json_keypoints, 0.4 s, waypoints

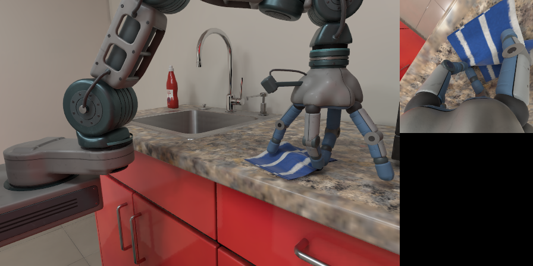R 408 -482 938, 0 0 -100, 100 0 0, 0, tips 0 -8 158, 98 0 155, 0 10 158, -99 0 155. Camera -50 -664 1096, 65 72 -23, 74 -68 -3
{"arm": {"points": [408.8, -482.3, 1057.6, 398.5, -482.2, 937.6, 418.5, -482.3, 937.6], "thumb": [0.0, -7.9, 158.1], "index": [98.5, 0.0, 154.9], "middle": [0.0, 9.5, 158.0], "ring": [-98.7, 0.0, 155.3]}}

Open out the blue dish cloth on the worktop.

{"arm": {"points": [422.3, -462.5, 1088.2, 375.1, -468.0, 968.3, 468.9, -457.1, 968.2], "thumb": [0.0, -45.5, 157.6], "index": [123.9, 0.0, 138.0], "middle": [0.0, 47.9, 157.2], "ring": [-123.1, 0.0, 138.6]}}
